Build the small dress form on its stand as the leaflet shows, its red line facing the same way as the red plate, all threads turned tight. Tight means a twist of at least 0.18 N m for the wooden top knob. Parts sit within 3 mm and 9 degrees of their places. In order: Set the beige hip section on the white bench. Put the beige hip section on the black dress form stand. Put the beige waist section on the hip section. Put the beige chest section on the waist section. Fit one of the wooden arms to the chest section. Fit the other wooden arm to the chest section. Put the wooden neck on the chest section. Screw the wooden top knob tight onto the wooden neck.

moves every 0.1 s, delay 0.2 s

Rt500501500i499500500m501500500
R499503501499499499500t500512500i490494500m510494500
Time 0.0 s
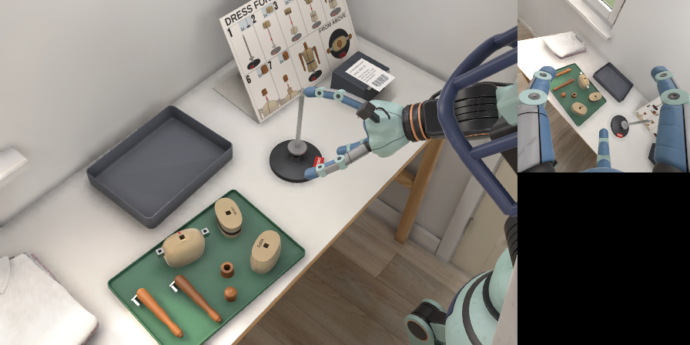C552 R532699424416550522528504596142t500418647i571541647m429541647e670654404

R498506502499497499500
R497507503499496499500t500510499i491495499m509495499
R497507503499497499500t500507499i491495499m509495499
R498507503499497499500t500506500i490495500m510495500
R498507503499497499500t500505500i490494500m510494500
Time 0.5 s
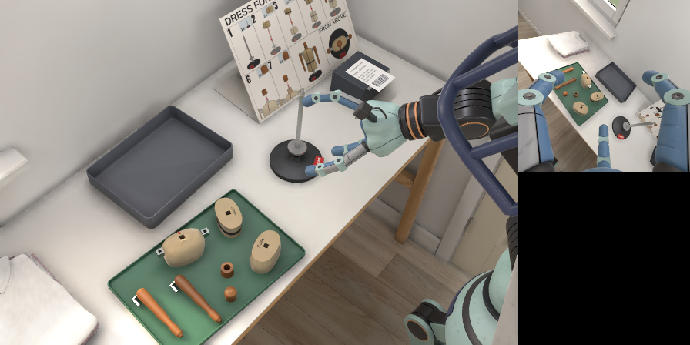C552 R531702425416552517523506597115t500434646i556532646m444532646e667653400

R498506503499497499500t500506500i489494500m511494500
R498507503499497499500t500507500i490494500m510494500
R498509503498497498500t500508500i496497500m504497500
R497509503498496498500t500509500i496498500m504498500
R495511504498494498500t500509500
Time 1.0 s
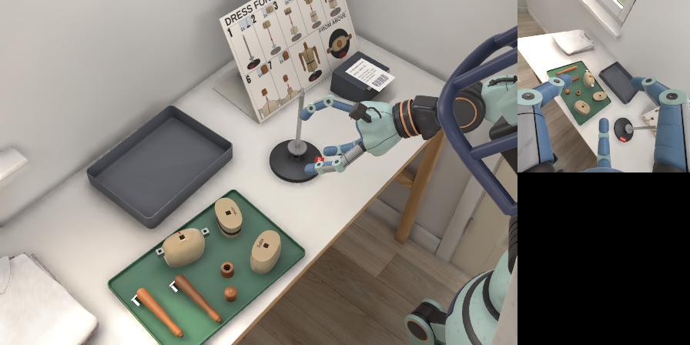C552 R530707427417554510517508598088t500444647i544525647m456525647e663651396

R494515505498493498500t500500501i494497500m506497500
R492521507497490497500t500511499i482489496m518489496
R491528509496487495500t500505499i494496499m506496499
R488532511496485495500t500517497i488493497m512493497
R488535511496484494500t500497501i510506502m490506502
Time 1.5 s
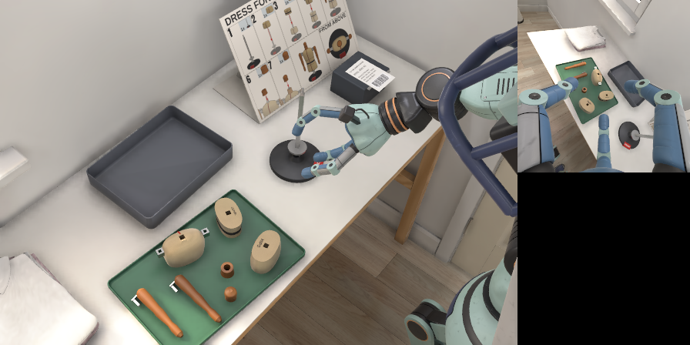C552 R527716429419559494502513599062t500455646i531518645m469518645e648648394

R488536511496484493500t500495501
R489537511497484492500
R489538510498484492500t500497500
R488537509498484492500i502501500m498501500
R489538509499484492500
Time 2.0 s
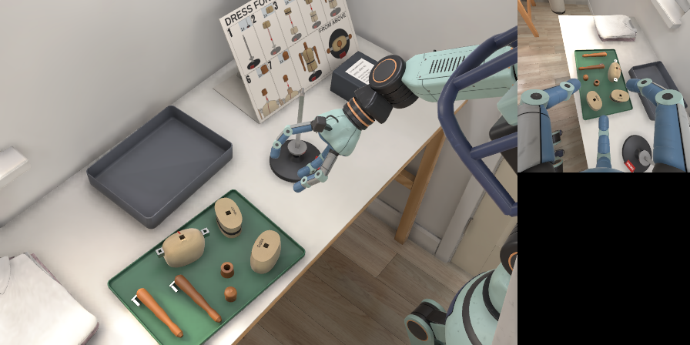C552 R520738435436568465472521594078t500453647i540523647m460523647e620649410

R489539509500484492500
R489539508501484492500
R490539508502484493500
R491540507502484493500
R492541506503484493500
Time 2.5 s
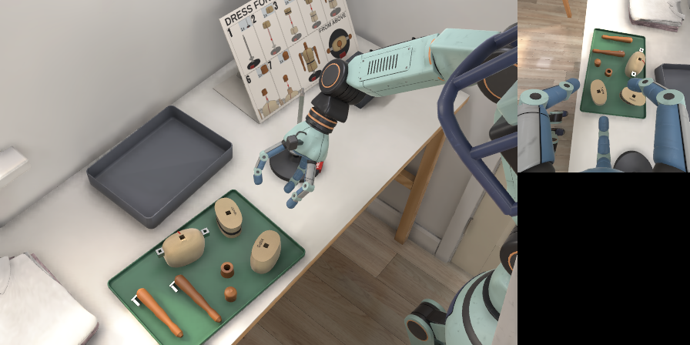C552 R515758439458576450450526582079t500452647i541524647m459524647e597660428

R494538504503486494500
R496531502503488495500
R498520500503492497500
R500509500
hold
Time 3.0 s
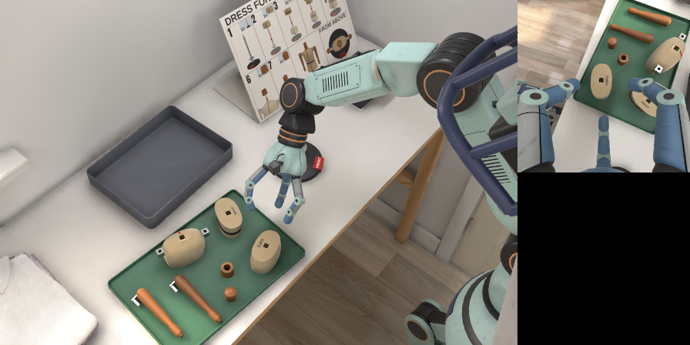C552 R513776441479582446434529569079t500452647i541524647m459524647e582672436

hold
Rt500499500i501501500m501500500
Rm512493501
hold
Rm512493500
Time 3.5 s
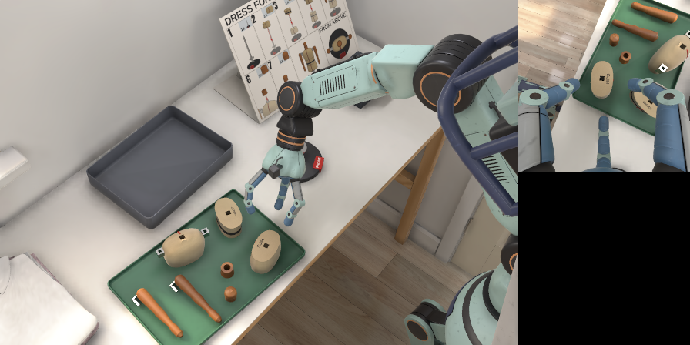C552 R513777441479582447434528569078t500452647i541524647m461522647e582672436

Rm510494499
hold
hold
hold
hold
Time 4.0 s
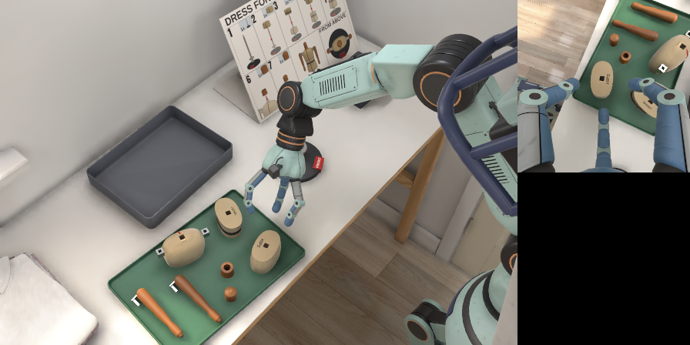C552 R513777441479582447434528569067t500452647i542524647m477514647e582672436

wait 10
R500508499500499499500
R500518498500498499500
R500526498500497500500
R500529498500496500500
R500529499
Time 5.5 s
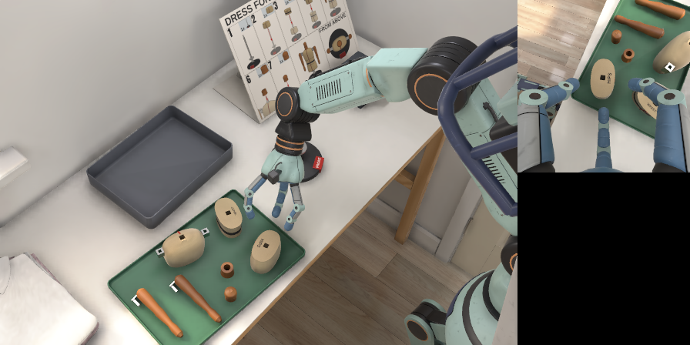C552 R513783440481582446432529567066t500452647i542524647m477514647e579676438

R501525499500499500500
R501518498
R500512497
R499509497
R499507497
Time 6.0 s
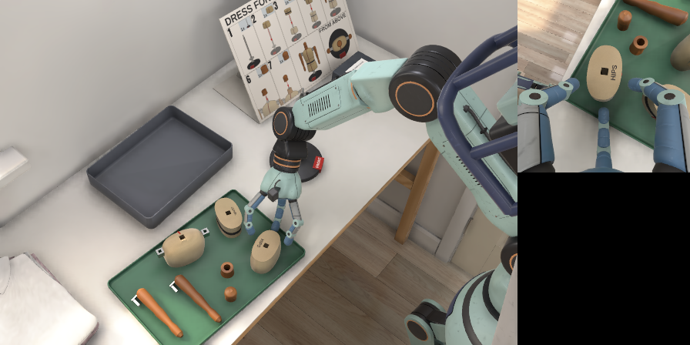C552 R513795439483582445430529565066t500452647i542524647m477514647e574682440

R499504498
hold
Rm499501501
Rm498502501
Rt500510500i493495500m498501501
Rt500511500m504498501
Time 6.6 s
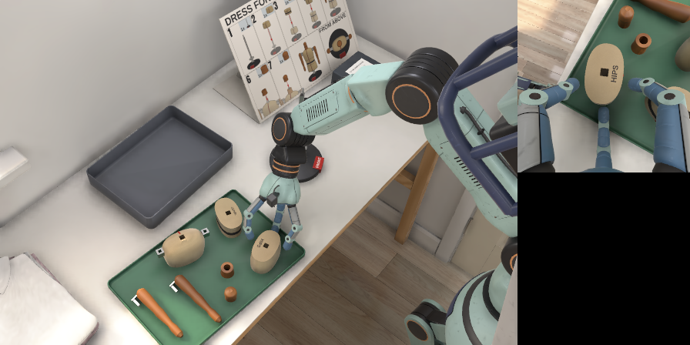C552 R513797438483582446430529566065t500452647i542524647m478513646e574683440

Rt500511500i493496500
Rt500509500i493496500m504497501
Ri493496500m503498500
Rt500509500i494496500m502498499
Rt500511499i493496500m501498498
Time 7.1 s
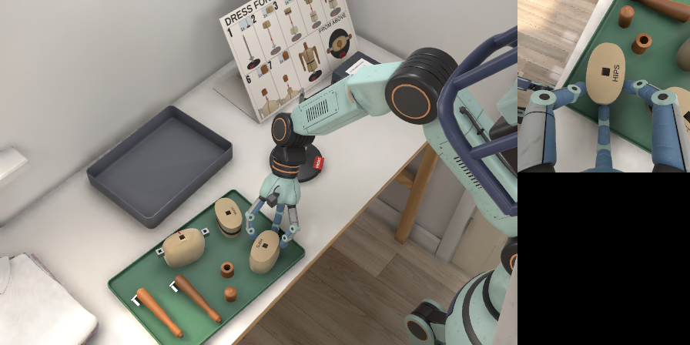C552 R513797438483582445430529566046t500465647i533519647m482511648e573683440

Rt500513497i492495499m500499498
Rt500513496i491494498m499499499
Rt500510496i492492498m499499499
Rt500508496i493491498
hold
Rt500498500i493494498m501501501
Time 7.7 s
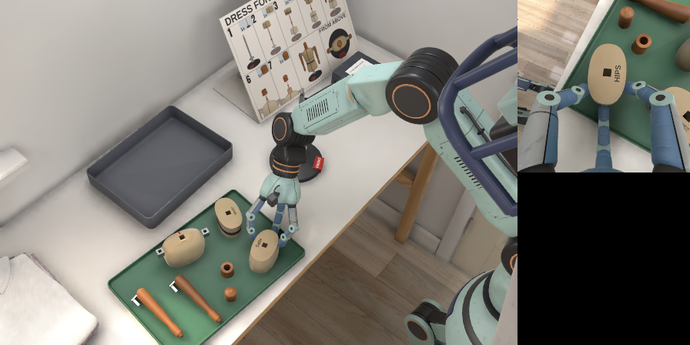C552 R513797438483582445430529565044t500470646i533521648m481510646e574683440

R500499500t500496501i493493498m502501501
R500493500t500496501m504501501
R500484500m501500500
R500472500t500505499
R500465500t500509498i495495498m499499499
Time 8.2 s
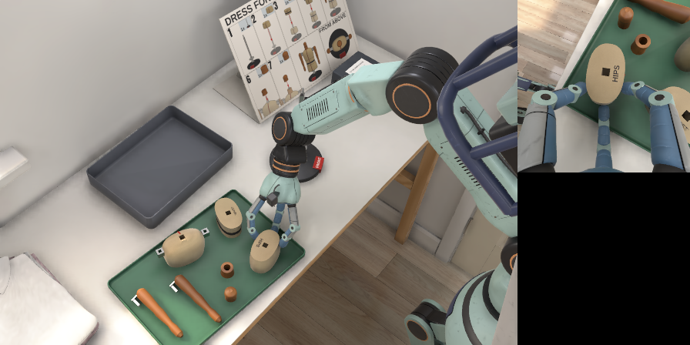C552 R513795438483582445430529566046t500463647i530518647m483511647e575681440

R500467500
R500473500
R500485500t500505499
R499494500t500507499i494494498m500499501
Rt500509498
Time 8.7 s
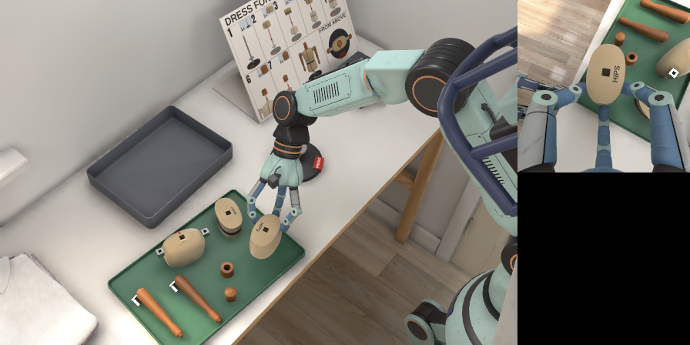C552 R513779438483582446430529566045t500465647i530519647m482511646e581674436

R500500500t500511497
Rt500512496
Rt500513496m501499500
hold
hold
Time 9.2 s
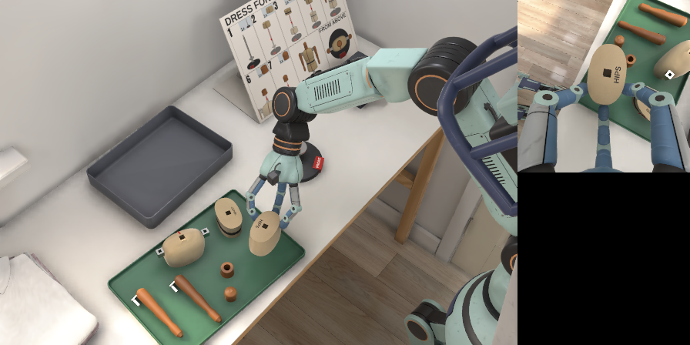C552 R513779438483582445430529565044t500469646i530521647m481511647e581674436

R501498501500508501500
R501496502500516501500
R502494503500520501500
R501494503500524501500
R501494503500525501500
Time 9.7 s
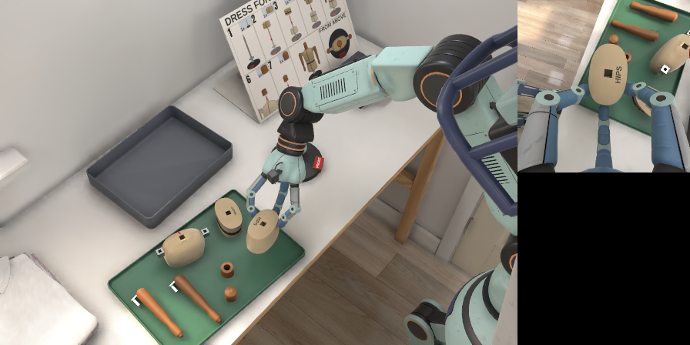C552 R513777439474582449441529576044t500470646i531522647m481511648e585669434

R501494503500525502500
R500494504499526502500
R501494503499526501500
R501495503499525501500
R501495503499525501500
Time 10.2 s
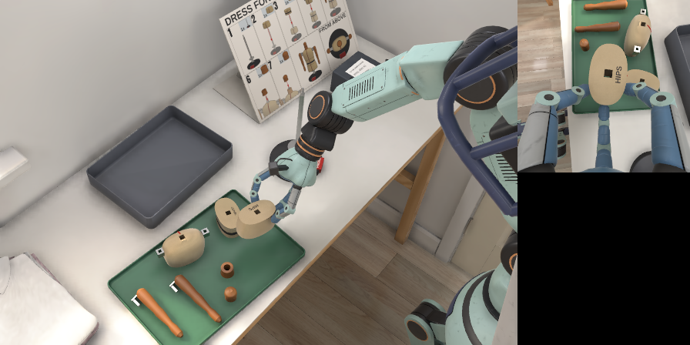C552 R512774442449580469488529595044t500470646i531522647m481511648e594661428

R500494504499525501500
R500493504500526501500
R500492504500525501500
R501491505500525501500
R500489506500525500500
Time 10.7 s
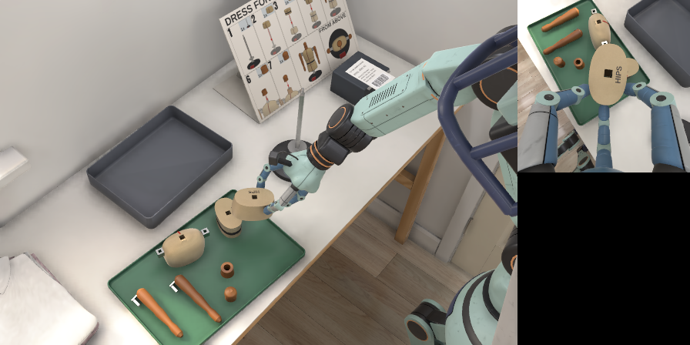C552 R512771444439579493529530591044t500470646i531522647m481511648e601656421

R499486507500526500500
R498483508500526500500
R497481510501525500500
R495477512501525500500
R494474514500526499500
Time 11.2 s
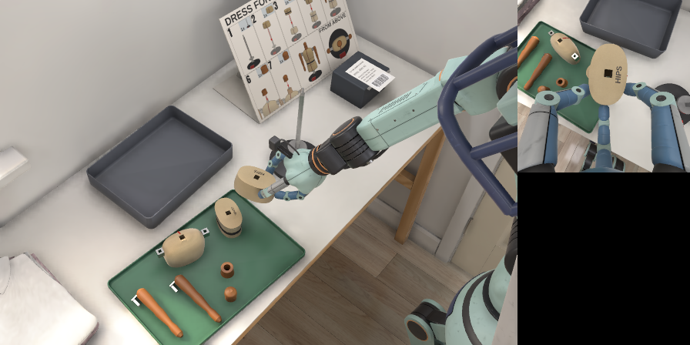C552 R512764449443579522568531566044t500470646i531522647m481511648e606653415

R494472515500526499500
R493471515500525499500
R492469516499525499500
R492468517499526499500
R492467518499526499500
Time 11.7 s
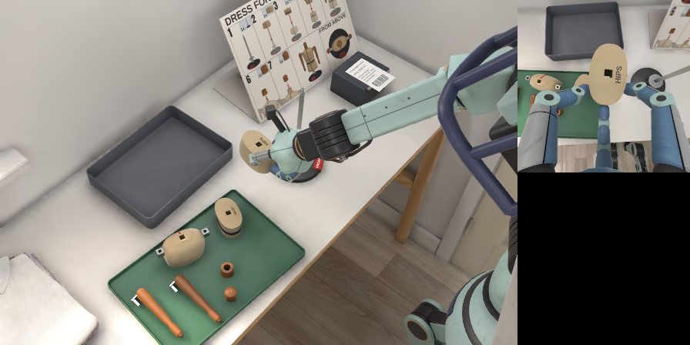C552 R510749458461580545592530526044t500470646i531522647m481511648e605653413

R492467518499525499500
R492467518499525499500
R493469516499525498500
R494474514499522498500
R496481511499517499500
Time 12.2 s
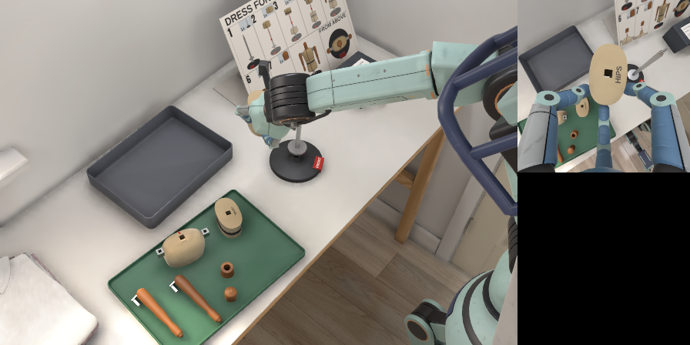C552 R506729469491583555592528474044t500470646i531522647m481511648e594658415

R498489507500510500500
hold
hold
R500500500
hold
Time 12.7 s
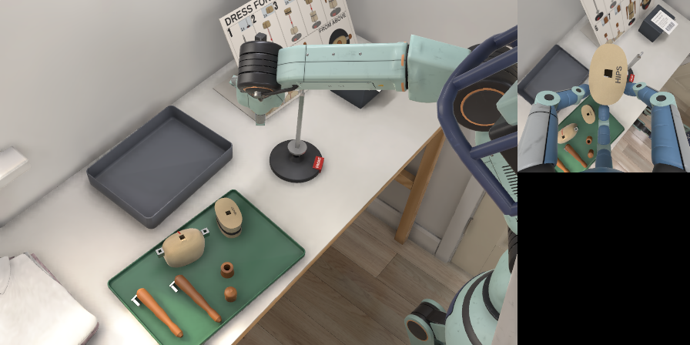C552 R505724472500584555587527458044t500470646i531522647m481511648e588661416

hold
R509500508500502499500
R518501516499503499500
R525502523499504500500
R530503527499505500500
R532507528498505500500
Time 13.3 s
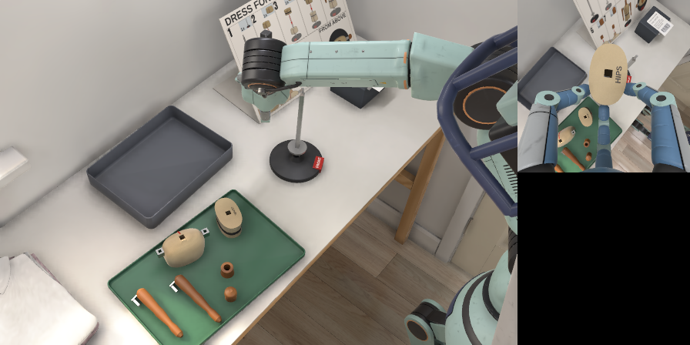C552 R511724476503584554586526456044t500470646i531522647m481511648e592659418

R530511527499504500500
R523515521
R516517515
R509515508500500500500
R503510502
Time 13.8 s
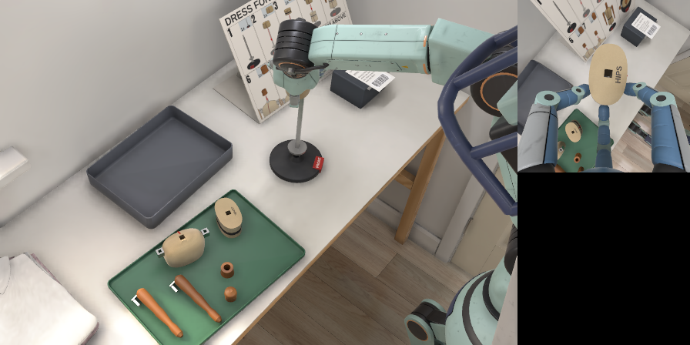C552 R526730490506585552583525450044t500471646i531522647m481511648e598657420

R500509499
R499511500t500496501m500500499
R500513501t500492502
R500515503t500490502
R500515502
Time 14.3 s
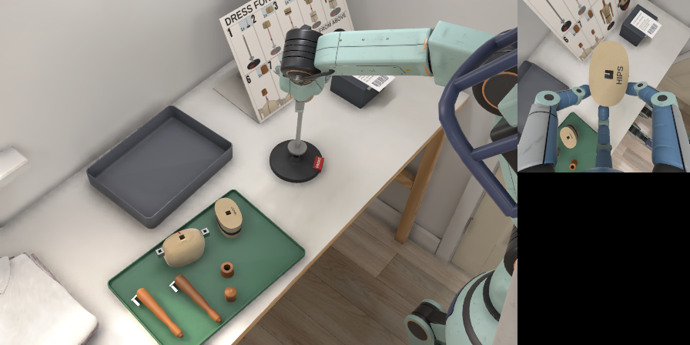C552 R527735490506585553583526450044t500468646i531522647m482510647e598657421

R500516501t500503500
R499521501t500512499i496495499
R499527501
R500531502
R500530501t500509497m501499500
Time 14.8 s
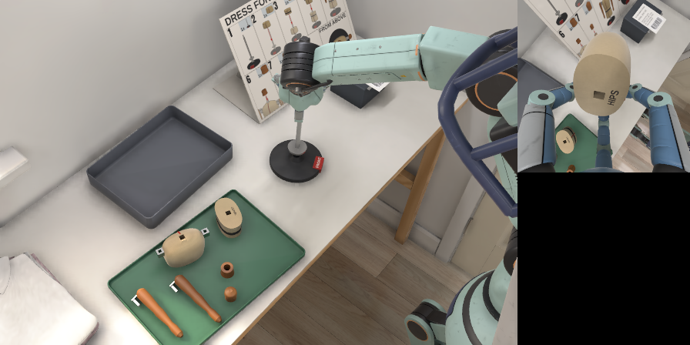C552 R527744491506585553583525450045t500462648i526519646m481511647e595659422

R501528501t500510496m503497499
R501529501t500511496i497492499m505496498
R500529501t500514495m506494496
R500529500t500516495i496492498m507493496
R500529500m507492496
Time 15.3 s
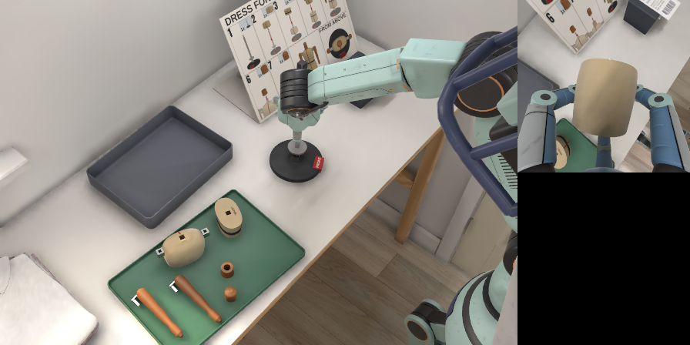C552 R527760491506585553583525450045t500465647i526521646m481512648e589663425

R500528501
R500529500
R500528500
R500522500
R500516500
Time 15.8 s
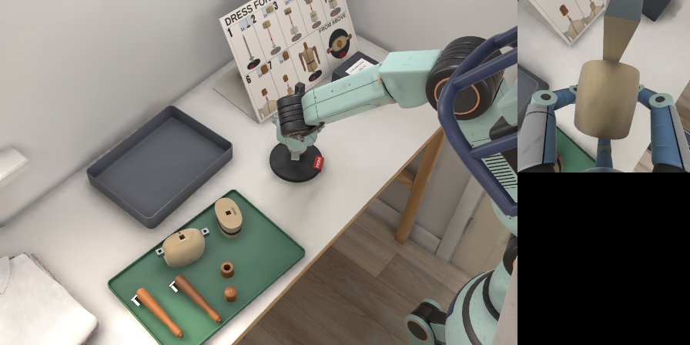C552 R527778491506585553583525449044t500467646i526522646m481512647e582669429

R501512500
R501510501
hold
R500501500
R500500500
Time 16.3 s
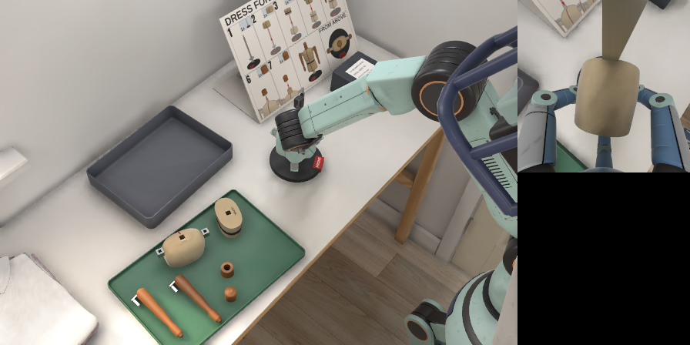C552 R527784491506585553583525450044t500467646i526522646m481512647e580672430

hold
Rt500490500i507504500m495503500
Rt500488501i508505501m496502499
Rt500487501i509505501m496502499
Rt500488500i508505500m496503499
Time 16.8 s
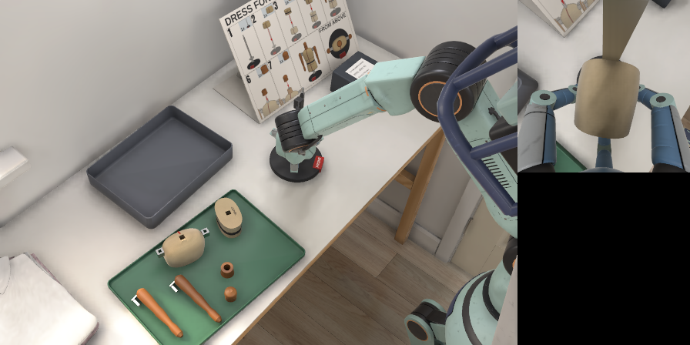C552 R527784491506585553583525450057t500458647i532525646m478514647e580672430

Rt500494499i507504499m495503500
Rt500499499i504502499
Rm499501502
Rt500502500m504498501
Rm504498501
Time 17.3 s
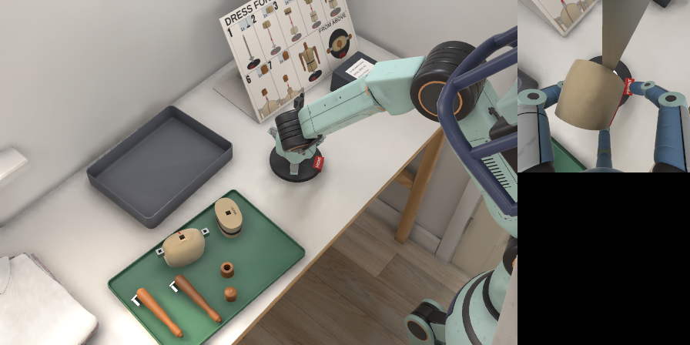C552 R527784491506585552583525450071t500451646i539529646m472518647e580672430

Rm505497500
Rm506495499
Rt500501500m507494498
Rt500502500m506494497
Rm502497498
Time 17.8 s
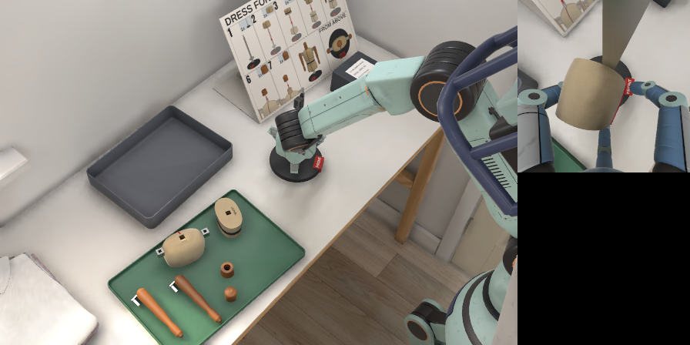C552 R527784491506585552583525449065t500452646i539529645m479513647e580672430

Rt500501500m498500498
Rm494504499
R500494496t500499500m492506500
R499486492m492508502
R498478488m495506503
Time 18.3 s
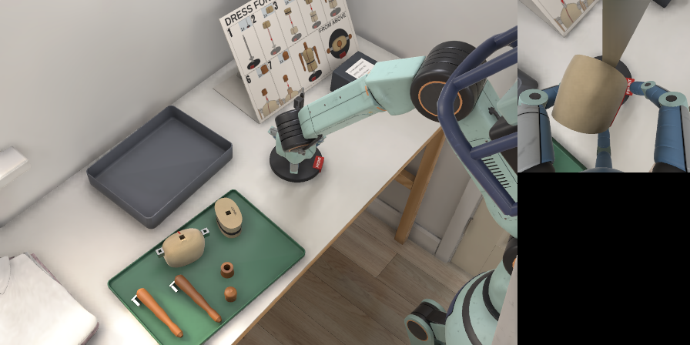C552 R527782490506585552583525449069t500452646i539529645m474516646e580671430

R498471486m502501503
R499468486m507496502
R499467487m509492500
R499472490m508492499
R499479493t500501500
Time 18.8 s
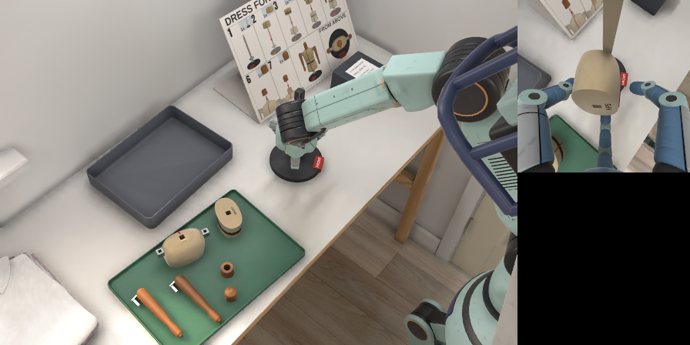C552 R527766483506585553583526450069t500451646i539529645m475517649e587664424

R499488497
R500494499t500502500
Rt500503500
hold
Rt500504500
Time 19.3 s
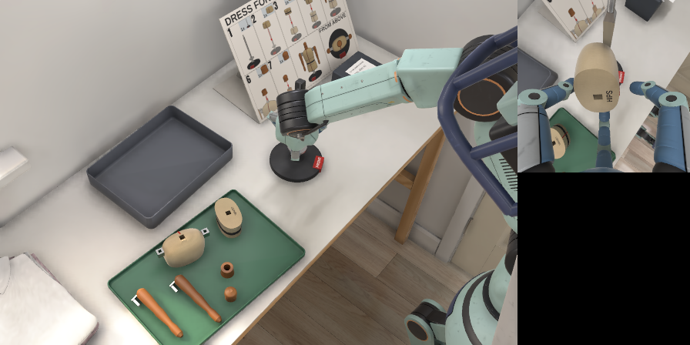C552 R526762481506585552583525450066t500452646i539529645m477515649e590661422

hold
Rt500503500
Rt500502500
Ri497491501
Rt500504500i492489502
Rt500507500i492490501
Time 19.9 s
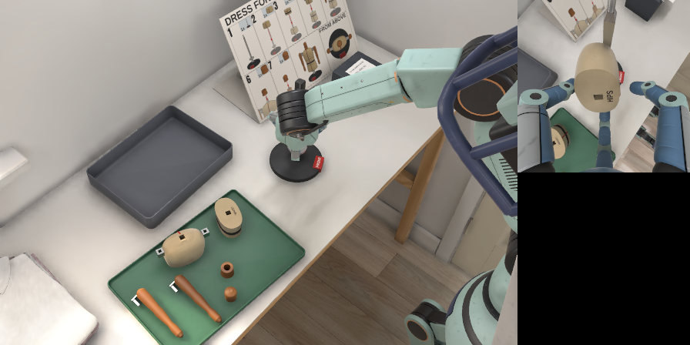C552 R526762481506585552583525450064t500453647i538525646m478515649e590661422

Rt500508500i489492500
Rt500507500i491494500
Rt500503500i489493499
Rt500501499i488492498
Rt500499499m503498499
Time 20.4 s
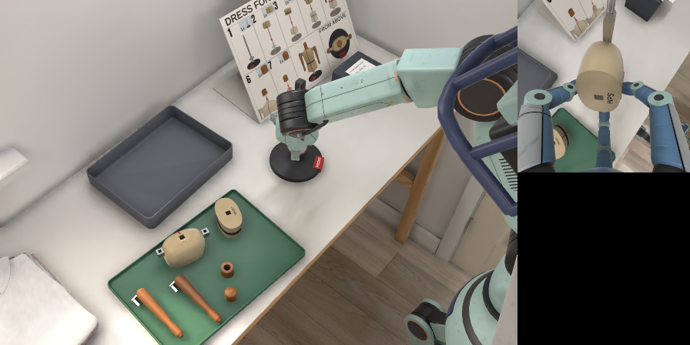C552 R526762481506585552583525450053t500457647i529518648m477513649e590661422

Rt500498499i491492498m505499499
Rt500500498i493493498
Rt500503499i496494499m505498499
hold
hold
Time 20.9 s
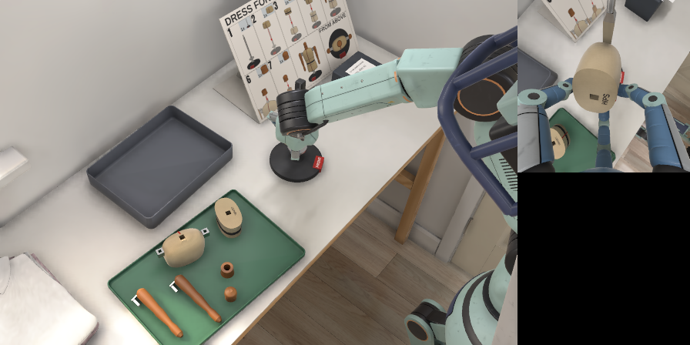C552 R526762481506585552583525450051t500451646i524515648m480512649e590661422

Rt500506501i496497498
Rt500510502i494495496
Rt500513502i492493495
Rt500515501i491490495
Rt500516498i489487494
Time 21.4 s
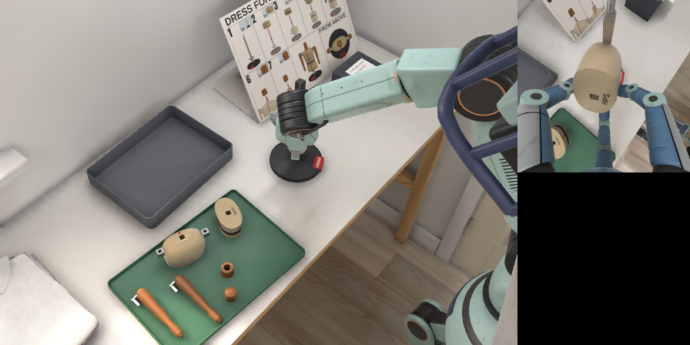C552 R526762481506585552583525450050t500453648i523516647m480513649e590661422

Rt500517495i489484494
hold
hold
hold
hold
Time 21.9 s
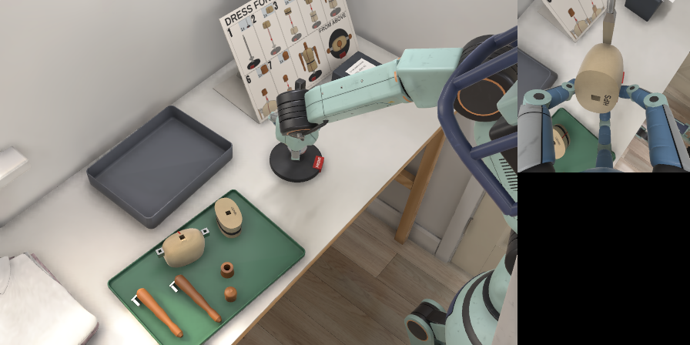C552 R526762481506585552583525450050t500455647i523517647m479514649e590661422

R497499492
R495499484
R500504485501500504500
R508511490502499508500
R519521491500496513500
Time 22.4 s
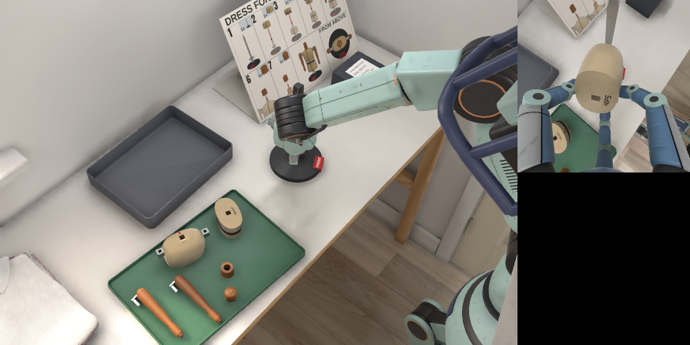C552 R526763476502584553582529450050t500455647i523517647m479514649e591661420

R529531491496493515500
R538533492492490513500
R541531495489489511500
R533521501489490508500
R525514507491491506500
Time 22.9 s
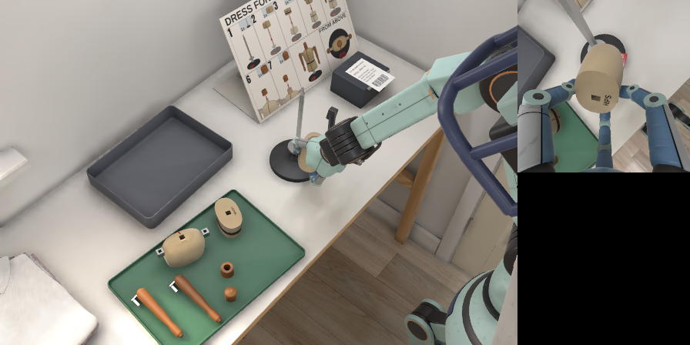C552 R541778472477587544580543458050t500455647i523517647m479514649e603655420

R519510511493493506500
R514507513492493506500
R510505516490492505500
R508504518488492504500
R509504518485493503500
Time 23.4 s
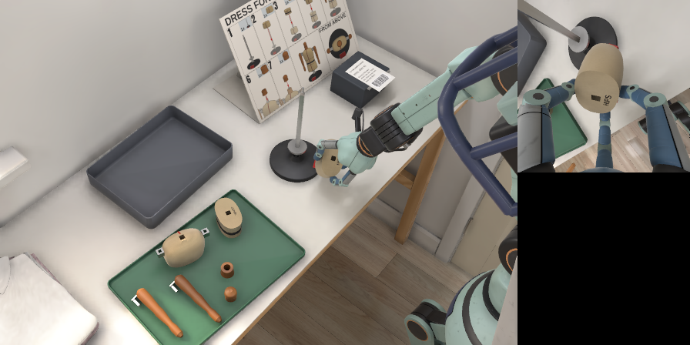C552 R550782477461589525581546463050t500455647i523517647m479514649e607655426

R508503518483493501500
R509503516482493498500
R511503513483494496500
R514503510484496493500
R517502509485497490500
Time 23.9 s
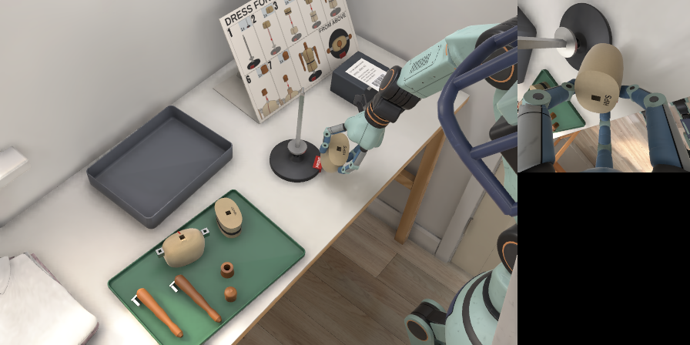C552 R556784485461591488586531460050t500455647i523517647m479514649e605662440

R520502510485497488500
R520502510487498488500
R516505507491499490500
R511510504494500493500
R505517502497500496500
